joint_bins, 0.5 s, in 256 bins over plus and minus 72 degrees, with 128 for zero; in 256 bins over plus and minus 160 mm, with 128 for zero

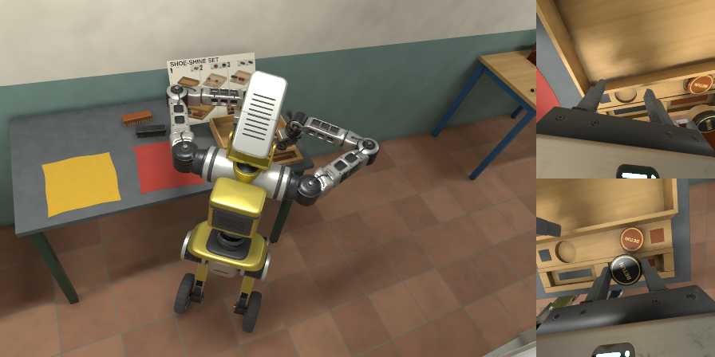R joints 100 43 -98 119 -95 71 39, 419 -97 105, 24 19 -95, 62 -78 0, 52. L joints 93 29 -89 103 92 -91 84, 419 78 97, 1 0 -100, 18 -98 1, 68. Torso joints 312. Base. Camera -816 -78 1337, 64 0 -77, 20 -96 17

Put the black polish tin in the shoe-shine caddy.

129 91 129 120 124 131 163 102 131 168 127 150 130 128 72 157 123 128 128 128
